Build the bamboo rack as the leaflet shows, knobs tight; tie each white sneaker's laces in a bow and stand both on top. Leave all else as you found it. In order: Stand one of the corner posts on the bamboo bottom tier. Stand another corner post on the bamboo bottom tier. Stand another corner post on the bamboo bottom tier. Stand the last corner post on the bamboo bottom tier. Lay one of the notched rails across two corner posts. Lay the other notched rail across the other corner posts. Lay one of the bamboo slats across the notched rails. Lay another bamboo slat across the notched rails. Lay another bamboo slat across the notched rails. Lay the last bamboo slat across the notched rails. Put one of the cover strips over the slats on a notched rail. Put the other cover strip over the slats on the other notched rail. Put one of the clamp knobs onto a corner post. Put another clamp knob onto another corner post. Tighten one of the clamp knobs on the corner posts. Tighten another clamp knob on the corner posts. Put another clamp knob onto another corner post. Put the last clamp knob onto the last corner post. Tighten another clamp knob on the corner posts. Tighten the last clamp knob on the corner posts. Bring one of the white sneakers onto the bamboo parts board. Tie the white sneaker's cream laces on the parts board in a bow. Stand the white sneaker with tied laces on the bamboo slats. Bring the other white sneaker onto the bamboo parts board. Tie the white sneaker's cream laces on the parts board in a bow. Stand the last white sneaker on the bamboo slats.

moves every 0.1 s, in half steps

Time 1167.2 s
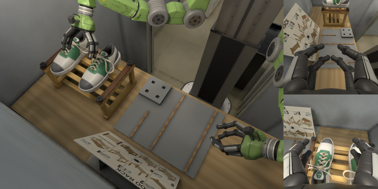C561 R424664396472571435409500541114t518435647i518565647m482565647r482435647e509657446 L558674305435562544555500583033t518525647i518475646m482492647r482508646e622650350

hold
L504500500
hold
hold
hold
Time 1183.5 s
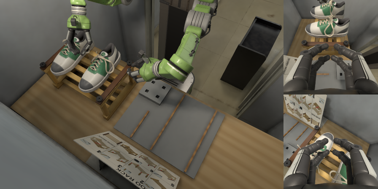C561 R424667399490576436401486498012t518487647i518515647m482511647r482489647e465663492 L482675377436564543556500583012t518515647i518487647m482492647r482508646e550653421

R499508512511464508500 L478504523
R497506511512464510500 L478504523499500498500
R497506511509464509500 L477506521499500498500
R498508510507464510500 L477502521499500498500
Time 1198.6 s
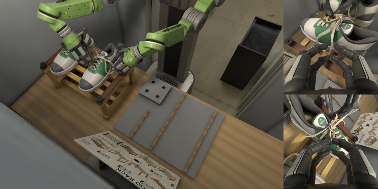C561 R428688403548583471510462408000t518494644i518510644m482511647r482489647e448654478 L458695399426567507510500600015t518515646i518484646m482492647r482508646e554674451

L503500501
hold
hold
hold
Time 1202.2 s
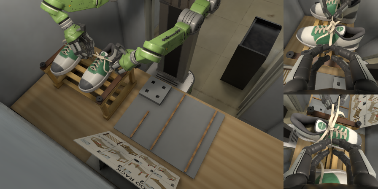C561 R427686411545582464463480409000t518495644i518510644m482511647r482489647e452653487 L459688396432567530540500592000t518503643i518492644m482492647r482508646e546665438

R497498506 L507498501
R493498508 L510498497
L510498497
hold
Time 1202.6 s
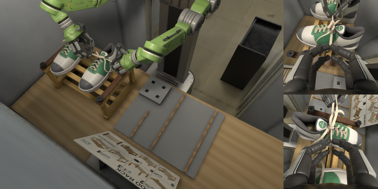C561 R426686411545582464463480409000t519494644i518510644m482511647r482489647e452653487 L460688395432567530540500592000t518503643i518492644m482492647r482508646e547665438

hold
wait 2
R496498505 L506498499
R492498506 L510498497
hold
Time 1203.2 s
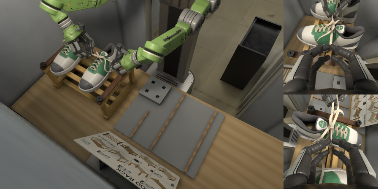C561 R426686412545582464463480409000t519494644i518510644m482511647r482489647e451653487 L461688395432567530540500592000t518504643i518492644m482492647r482508646e547665438

hold
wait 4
R495498507 L509498495
R493498508 L511498494
R492498506
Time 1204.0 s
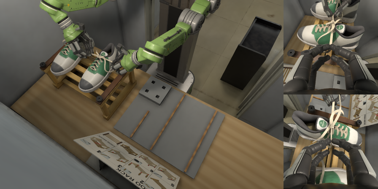C561 R426687412545582464463480409000t519494645i518510644m482511647r482489647e451653488 L461688395432567530540500592000t518504644i518492644m482492647r482508646e547665437

hold
hold
hold
Rt500508496
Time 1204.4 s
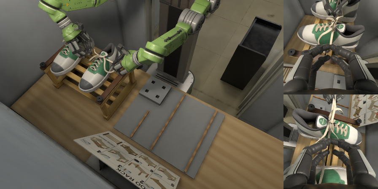C561 R424686413545582464463480409000t519496644i518506642m482511647r482489647e451652488 L461688394432567530540500592000t518503643i518492644m482492647r482508646e547665437

hold
L505498502
R505496502
hold
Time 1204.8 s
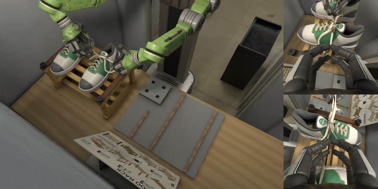C561 R424686412545582464463480409000t519496644i518507643m482511647r482489647e451652488 L462688394432567530540500592000t518503643i518492644m482492647r482508646e547665437

hold
R503500501
hold
hold
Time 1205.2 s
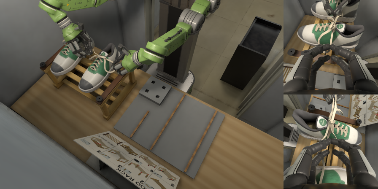C561 R425686412545582464463480409000t519496644i518507643m482511647r482489647e451652488 L462688394432567530540500592000t518503643i518492644m482492647r482508646e547665437

Lt500520503i500487503m500492499r500509500
hold
Lt500520503i500487503m500492499r500509500
Lt500512501i500487501m500489500r500511500
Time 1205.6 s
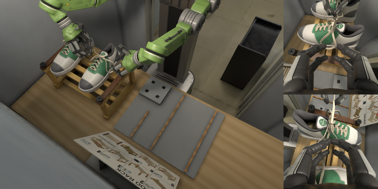C561 R425686412545582464463480409000t519496644i518507643m482511647r482489647e451652488 L462688394432567530540500592028t518524647i518480646m482484646r482517646e547665437

Li500489500m500488500r500511500
Li500492500m500488501r500511500
hold
hold
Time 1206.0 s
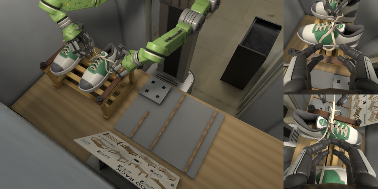C561 R425686412545582464463480409000t519496644i518507643m482511647r482489647e451652488 L462688394432567530540500592042t518529647i518471646m482472647r482528646e547665437

hold
hold
hold
L501498502
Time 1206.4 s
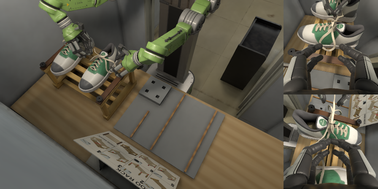C561 R425686412545582464463480409000t519496644i518507643m482511647r482489647e451652488 L462688394432567530540500592043t518529647i518471646m482471647r482529646e547665437

hold
hold
hold
hold
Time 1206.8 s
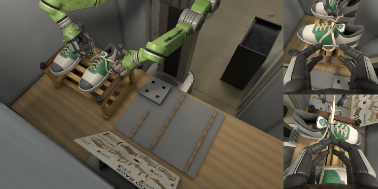C561 R425686412545582464463480409000t519496644i518507643m482511647r482489647e451652488 L462688394432567530540500592043t518529647i518471646m482471647r482529646e547665437

Rt500489503i500510504m500508500r500492500
Rt500483503i500513504
Rm500508500r500491500
Ri500511501m500508500r500495500
